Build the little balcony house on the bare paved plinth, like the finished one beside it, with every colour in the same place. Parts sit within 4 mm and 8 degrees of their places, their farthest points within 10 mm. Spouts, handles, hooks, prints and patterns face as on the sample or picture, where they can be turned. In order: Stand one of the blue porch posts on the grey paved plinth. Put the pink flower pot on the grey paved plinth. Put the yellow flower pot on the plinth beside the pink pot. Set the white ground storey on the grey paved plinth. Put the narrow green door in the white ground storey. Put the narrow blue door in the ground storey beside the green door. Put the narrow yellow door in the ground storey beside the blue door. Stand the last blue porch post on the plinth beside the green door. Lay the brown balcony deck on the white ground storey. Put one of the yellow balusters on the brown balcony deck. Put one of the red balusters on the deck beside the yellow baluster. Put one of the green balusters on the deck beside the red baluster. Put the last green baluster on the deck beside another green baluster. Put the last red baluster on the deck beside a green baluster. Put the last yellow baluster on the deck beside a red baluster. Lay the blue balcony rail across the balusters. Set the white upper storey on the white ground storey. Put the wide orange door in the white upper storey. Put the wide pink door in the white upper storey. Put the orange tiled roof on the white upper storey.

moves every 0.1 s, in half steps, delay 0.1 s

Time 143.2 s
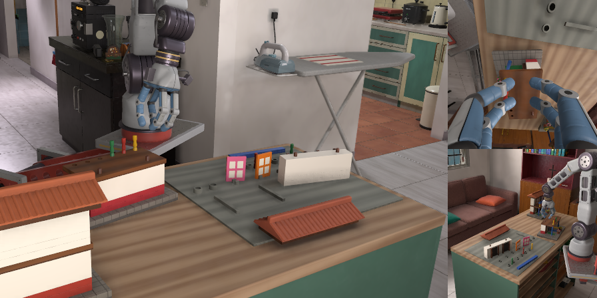C519 R465606583482597482570499428023t519481646i518519647m482520646r482480647e448487664

R605518535
R601518543
R598518547
R594516553
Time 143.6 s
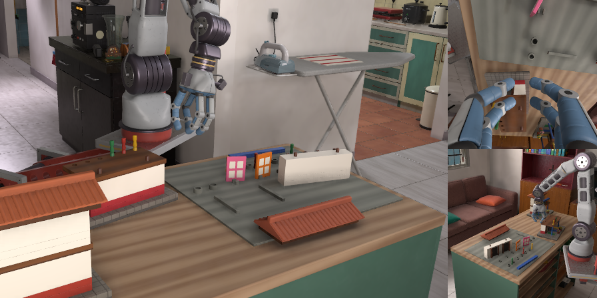C519 R484609590482597482570499428023t519481646i518519647m482520646r482480647e453487662

R593516560
R589516566
R583518568
R580518574500500500500
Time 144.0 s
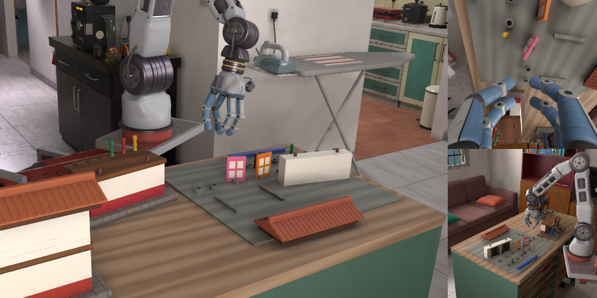C519 R505612604482597482570499428023t519481646i518519647m482520646r482480647e462489661

R574516579
R570518583
R564518586
R559520590
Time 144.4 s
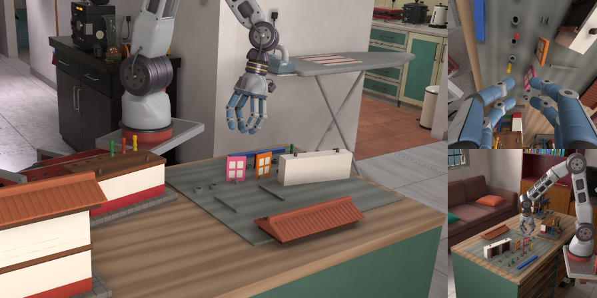C519 R520616621482596481570499428023t519481646i518519647m482520646r482480647e471490663

R557520592502500500500
R568522581
R581522566
R588524558
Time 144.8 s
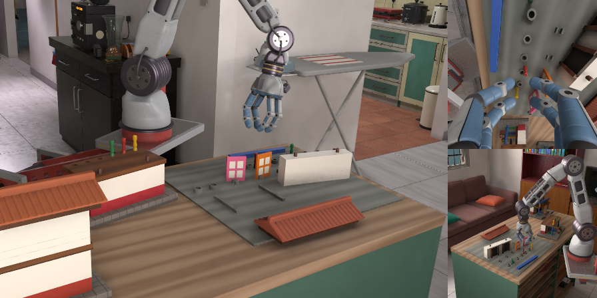C519 R534620638481596481570500428023t519481646i518519647m482520646r482480647e482494667

R588528556
R578532551
R563534542
R542530527
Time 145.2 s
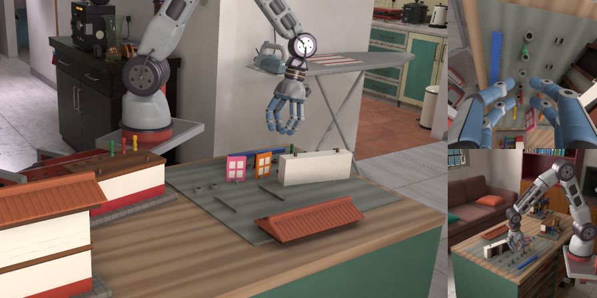C519 R549625648481596481570500428023t519481646i518519647m482520646r482480647e493499669

R521526513
R508514503
hold
hold
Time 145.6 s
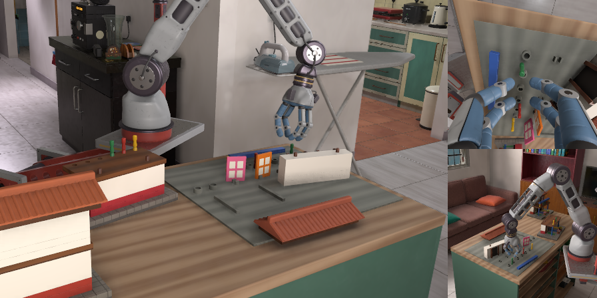C519 R555631652481597482570500428023t519481646i518519647m482520646r482480647e500503670

hold
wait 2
R498506500500500502500
R498514500
R500522500
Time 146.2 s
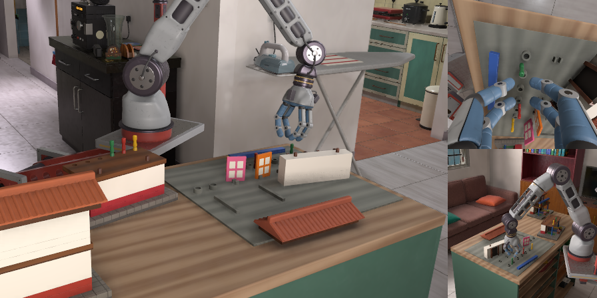C519 R555632652481596482570500428023t519481646i518519647m482520646r482480647e501503670

R500524500
R500528500
R500526500
R500516500
